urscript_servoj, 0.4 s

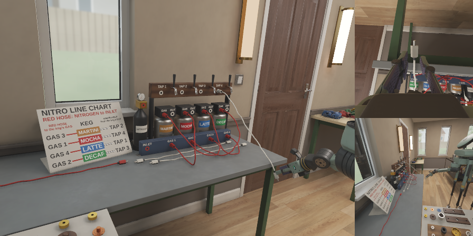R joints 115 75 -105 123 50 -38 -159, 659 -305 724, 77 -6 -64, 2 100 -7, 29. Torso joints 600. Base. Camera -3 734 1271, 83 -49 -25, -50 -87 5
servoj([2.0016, 1.3176, -1.8339, 2.1520, 0.8725, -0.6639, -2.7813])
rq_move(193)
set_torso([0.600])
set_base([0.000, 0.000, 0.0000])

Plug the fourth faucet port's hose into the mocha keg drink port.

servoj([1.9038, 1.3609, -1.8961, 2.0646, 0.7968, -0.5787, -2.6689])
